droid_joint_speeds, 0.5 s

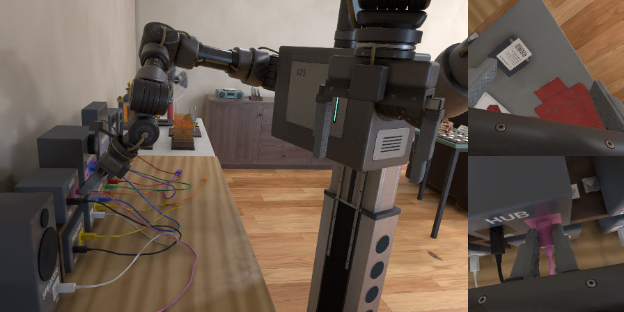R joints 102 13 -124 93 -66 -31 12, 668 -193 184, 63 -23 -74, -34 -94 0, 17. L joints 152 50 -133 117 -83 37 165, 414 397 414, -1 0 -100, -34 94 0, 110. Torso joints 781. Base. Camera 767 669 534, -49 -82 -29, -86 50 6

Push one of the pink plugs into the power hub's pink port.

[0.00, 0.00, 0.00, 0.01, 0.00, 0.00, 0.00, 0.72, 0.00, 0.00, 0.00, -0.01, 0.00, 0.00, 0.00, 0.00, 0.000, -0.001, 0.000, 0.000]
